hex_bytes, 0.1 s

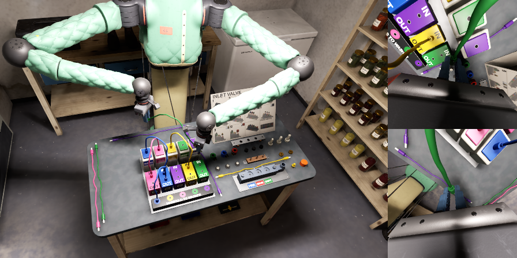R -169 990 900, 6 100 -2, -36 0 -93, 13. L 107 1043 765, -6 100 2, 33 0 94, 13. Base. Camera 1210, 6 76 65, 100 -8 0

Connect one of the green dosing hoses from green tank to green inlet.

8EF8458287FA8E3819FF27C27837EC7FF8CD82DFF1800800800
